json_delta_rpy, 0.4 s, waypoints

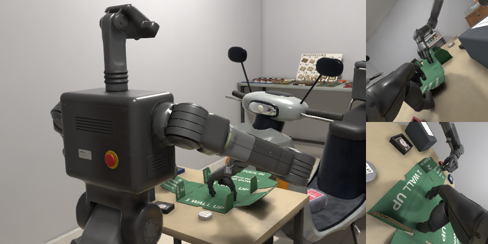R 452 -62 798, 21 2 -98, -1 100 2, 74, tips 15 1 124, 23 88 125, 6 92 125, -10 40 66, -21 40 59. L 465 194 799, 1 -53 -85, -1 85 -53, 18, tips 16 -23 106, 17 -70 108, 6 -43 74, -10 -40 66, -22 -39 60. Base. Camera -787 -794 1407, 79 58 -22, 58 -81 -4

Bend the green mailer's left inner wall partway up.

{"right": {"position": {"x": -0.5, "y": -1.9, "z": -9.1}, "rotation": {"roll": -1.4, "pitch": 0.2, "yaw": -0.1}, "grip": 0.80, "thumb": {"thumb_x": 0.8, "thumb_y": 1.0, "thumb_z": 0.1}, "index": {"index_x": 2.3, "index_y": 6.8, "index_z": -0.1}, "middle": {"middle_x": -0.1, "middle_y": -0.1, "middle_z": -0.2}, "ring": {"ring_x": 0.0, "ring_y": 0.0, "ring_z": -0.4}, "little": {"little_x": 0.2, "little_y": 0.0, "little_z": 0.0}}, "left": {"position": {"x": -0.1, "y": -28.0, "z": 36.2}, "rotation": {"roll": 0.8, "pitch": 0.3, "yaw": 0.0}, "thumb": {"thumb_x": 0.5, "thumb_y": -1.0, "thumb_z": 0.5}, "index": {"index_x": 0.0, "index_y": 0.1, "index_z": 0.0}, "middle": {"middle_x": 0.0, "middle_y": 0.0, "middle_z": -0.1}, "ring": {"ring_x": 0.0, "ring_y": 0.0, "ring_z": -0.7}, "little": {"little_x": 0.2, "little_y": 0.0, "little_z": -0.4}}, "base": {"forward": 0.0, "left": -0.2, "turn_left": -0.1}}
